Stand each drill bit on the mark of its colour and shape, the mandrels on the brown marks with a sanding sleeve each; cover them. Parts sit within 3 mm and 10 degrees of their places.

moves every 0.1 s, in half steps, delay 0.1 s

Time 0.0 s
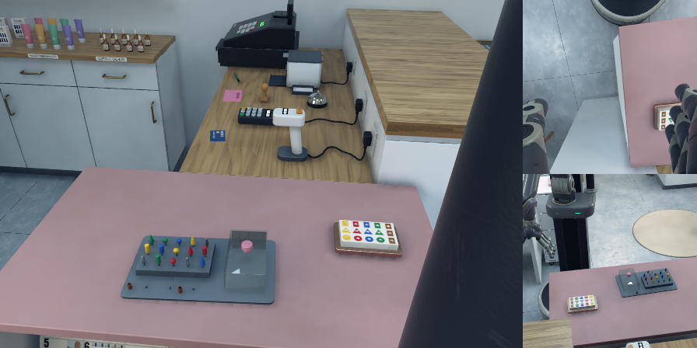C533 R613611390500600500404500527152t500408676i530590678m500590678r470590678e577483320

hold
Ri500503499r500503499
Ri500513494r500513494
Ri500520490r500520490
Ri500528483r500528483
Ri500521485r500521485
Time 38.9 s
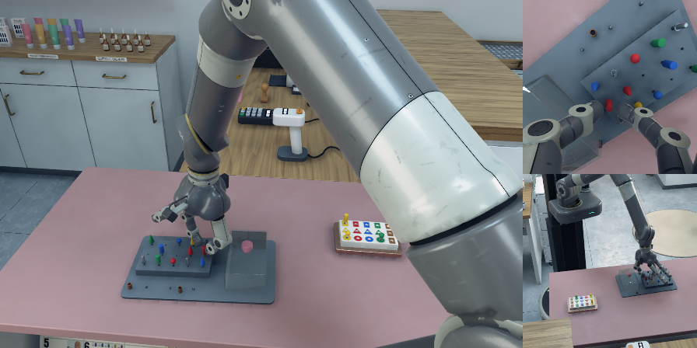C533 R469659423494600504425493566016t500480676i530625657m500519678r470624657e502516361

hold
hold
hold
hold
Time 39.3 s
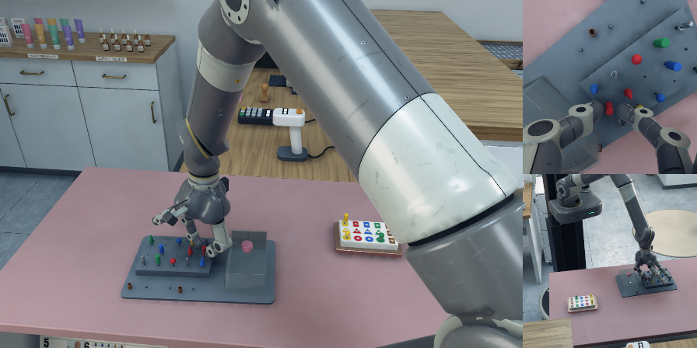C533 R469660423494600505425493566016t500480676i530625657m500519678r470624657e502517361

Rt500505500m500495500
hold
Rt500505500m500495500
Rt500505500m500495500
Rt500501499m500498499
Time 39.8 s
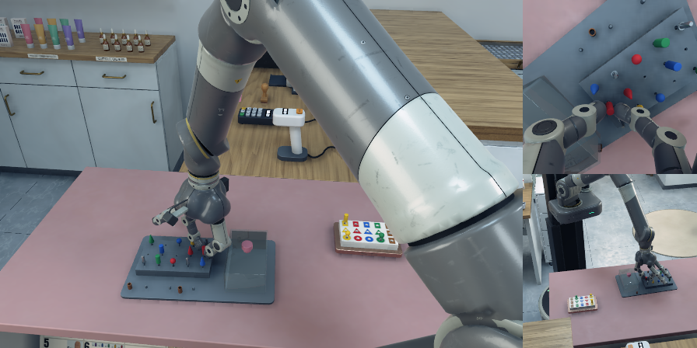C533 R469660423494600505425493566007t500484676i530625657m500514679r470625657e502517361

Rt500504498i500498501m500494497r500497502
Rt500506497i500494505m500489495r500493506
Rt500508497i500493506m500488495r500492506
R500492500i500492506r500492506
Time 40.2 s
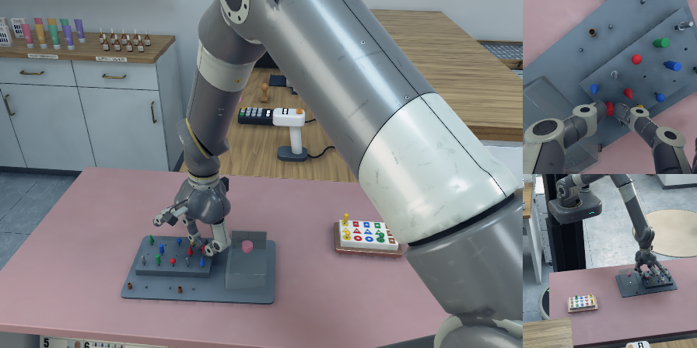C533 R469660423494600505425493566005t500485676i530620661m500513678r470619662e502517361

R500476500i500492506r500492506
R506456501500504500500i500492506r500492505
R516438502500508500500i500492505r500492505
R539436510500512500500i500492505r500492505
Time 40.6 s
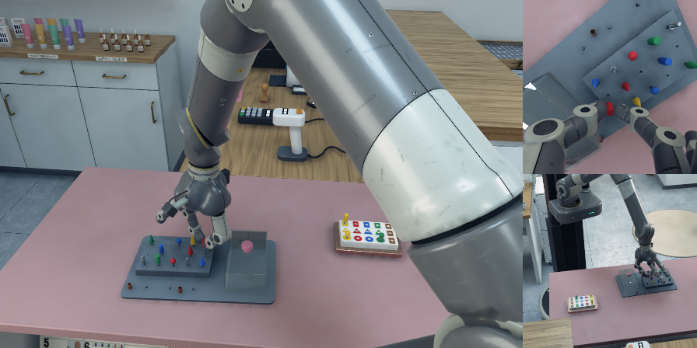C533 R470651423494600505427492568005t500485676i530610668m500513678r470609668e504511358

R571450520500518500500i500492505r500492504
R596470530500522498500i500492505r500492504
R604486531498522498500i500493504r500493504
R604496529498520500500
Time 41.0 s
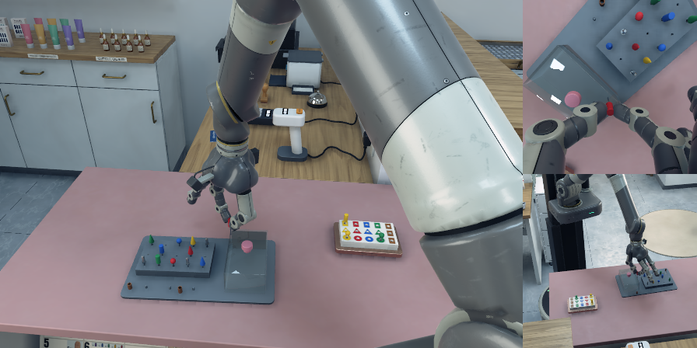C533 R489643429495600506438493578005t500485676i530601674m500513678r470600673e513505358

R604498531500520500500r500496503e536496518
R604500531500520500500
R602502531500520500500
R604500531500522498500i500498500r500498501
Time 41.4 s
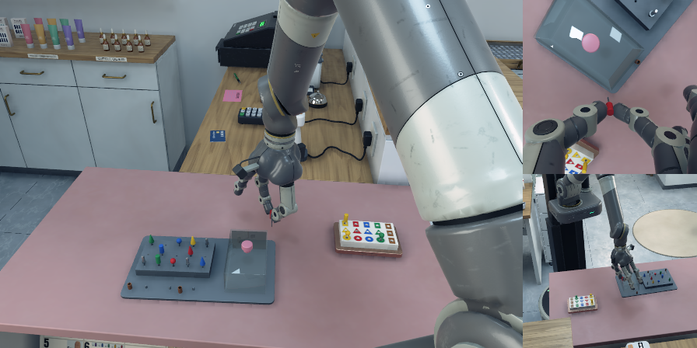C533 R512643435496600506451492587005t500485676i530599675m500513678r470596676e522504362

R604500531500522498500
R604500531500520500500i500498501
R604500531500520500500i500498501
R602500531500520500500
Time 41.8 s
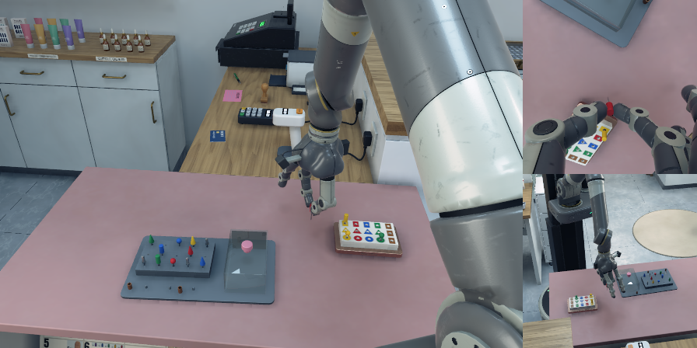C533 R535643442497600507466493594005t500485676i530596676m500513678r470595676e531506367

R596502528500520500500
R587506526502518500500
R575516522502516500500
R552526514500512500500
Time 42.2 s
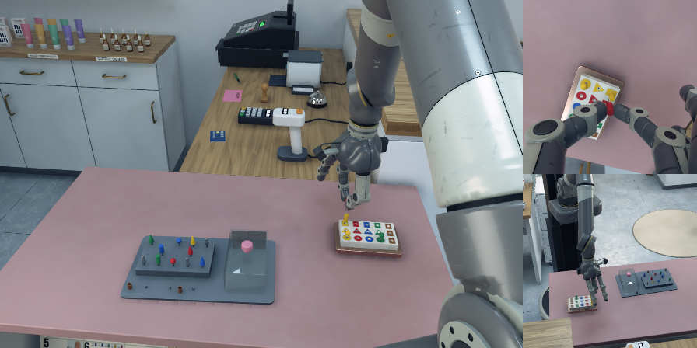C533 R554645448498600507479493597005t500485676i530595676m500513678r470595676e540510372

R529534507500508498500e504526522
R510534503e496522517
R502526502e497516510
R500514500502500500500e501508506
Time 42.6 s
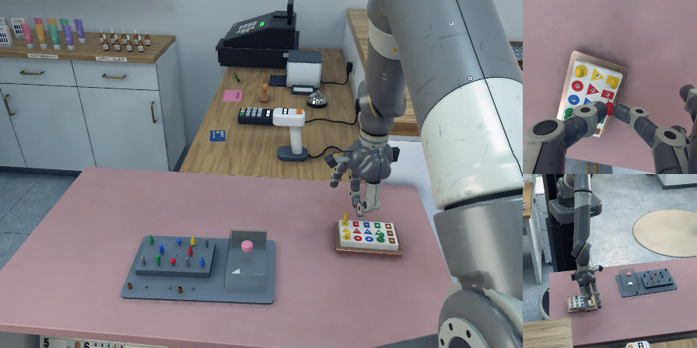C533 R558652449499600507483493598005t500485676i530595676m500513678r470595676e541514375

Re500502502
hold
R500500500
hold
R500502500
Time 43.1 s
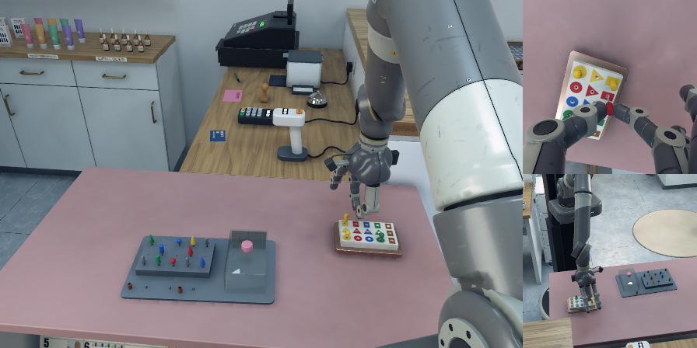C533 R558652449499600507483492598005t500485676i530595676m500513678r470595676e541515376

R500504498
R500506498
R500508500
R500512500
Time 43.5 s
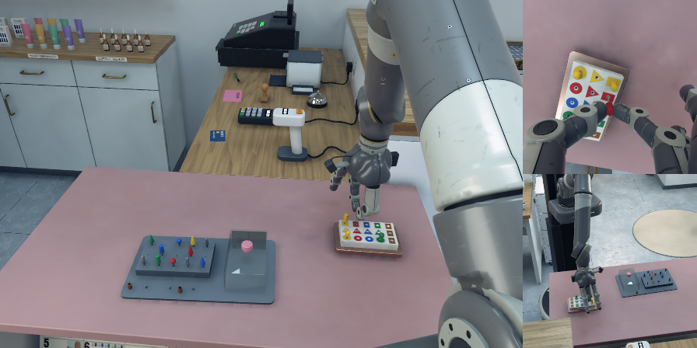C533 R558654449499600507483492598005t500485676i530595676m500513678r470595676e541515376

R500516500
R500516500
R500512500
R500508500
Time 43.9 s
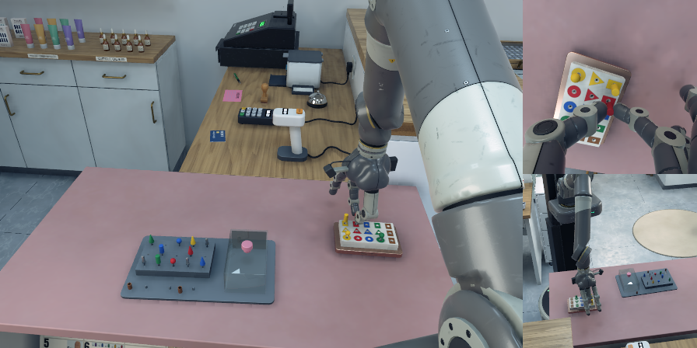C533 R558657449499600507483493598005t500485676i530595676m500513678r470595676e541517377

hold
hold
hold
R500500500498500500500t500504499m500495498
Rt500501500m500499500
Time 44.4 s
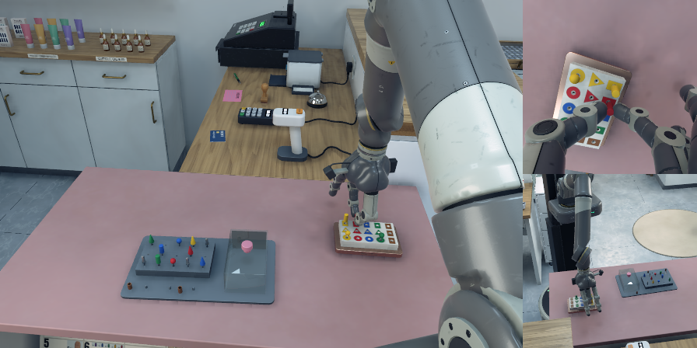C533 R558658449499600507483493598005t500485676i530595676m500513678r470595676e541518378

Rt500498500m500501500
Rt500497500m500503500
Rt500496500m500503500
hold
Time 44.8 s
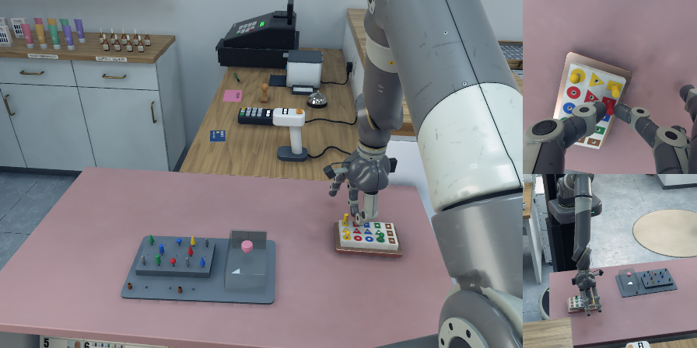C533 R558658449499600507483493598010t500482676i530595676m500516678r470595676e541518378

Ri500511494r500511494
Ri500517491m500501500r500517491
R500492500t500499500i500517490m500501500r500519489
R500478500i500516489r500516489
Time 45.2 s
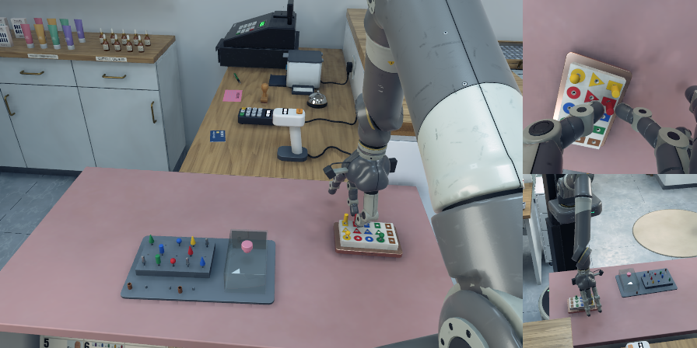C533 R558657449499600507483493598014t500480676i530607670m500518678r470608670e541517378

R488466497i500514490r500510492
R465462494i500510492r500509492
R438472489i500506495
R414486485498500500500r500504496
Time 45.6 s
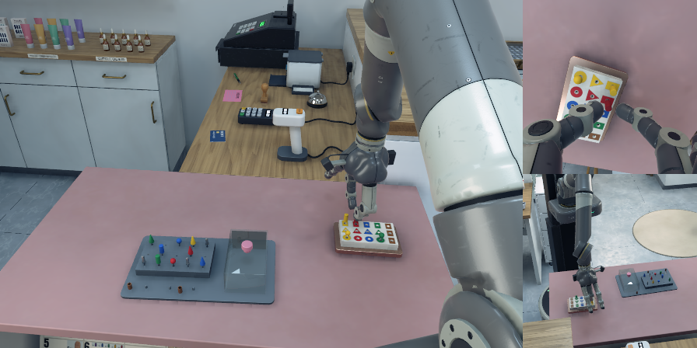C533 R553650448499600507483493598015t500480676i530622659m500518678r470621660e537512373

R402496485
R398500483496500500500
R398500483
R398500483498500498500r500501500
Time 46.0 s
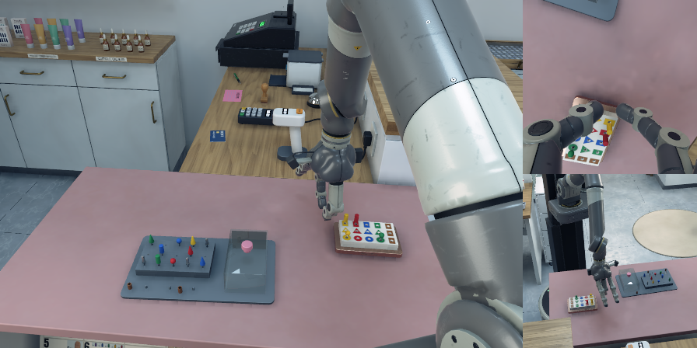C533 R532649444498600505483495598015t500480676i530624657m500518678r470624657e525512370

R398500483e437506479
R398500483498500500500e439510481
R399500483
R399498483498500500500
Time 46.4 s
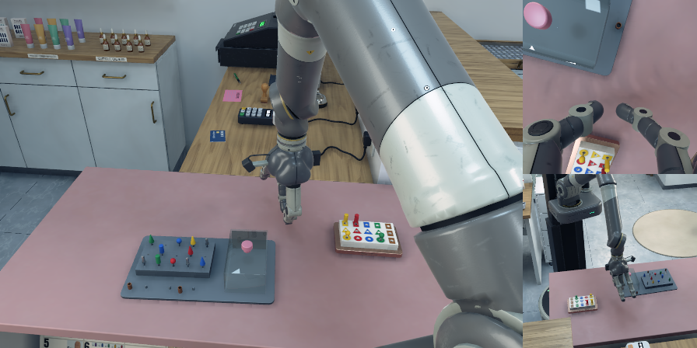C533 R509649441499600504483496598015t500480676i530624657m500518678r470625656e512513365

R399498483
R398500485498498500500
R399500483
R399500483498500500500
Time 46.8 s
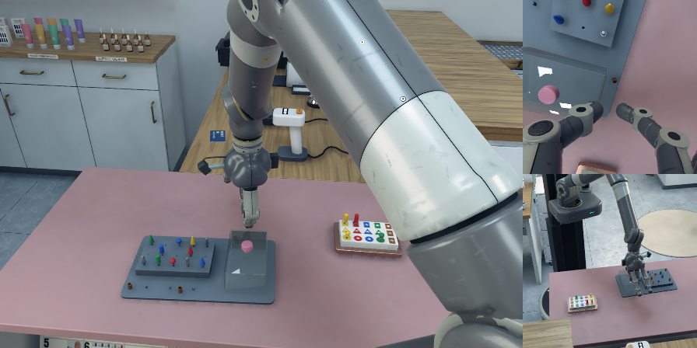C533 R487649437499600502482498598015t500480676i530624657m500518678r470625657e501517361

R401498483
R408500484498500500500
R418500487
R428504490498500500500
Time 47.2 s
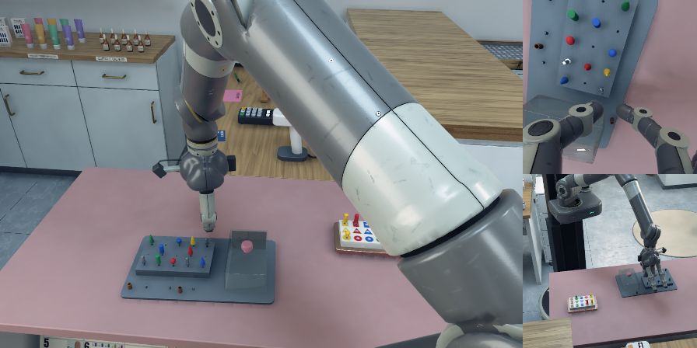C533 R465649434500600501483499598015t500480676i530624657m500518678r470625657e493522358

R443508492
R457514493
R473516495
R490516497
